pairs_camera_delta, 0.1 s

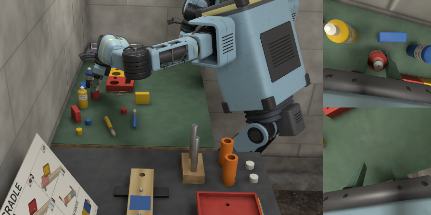R 77 -241 1917, -29 81 51, 15 -49 86, 54. L -292 -87 1808, -34 82 47, 0 -50 87, 37. Base. Camera 898, 3 -86 -50

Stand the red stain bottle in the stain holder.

R: position x=+0 y=+0 z=+0 | L: position x=+0 y=-12 z=-7 grip=-6 | base forward=+0 left=+0 turn_left=+0.0
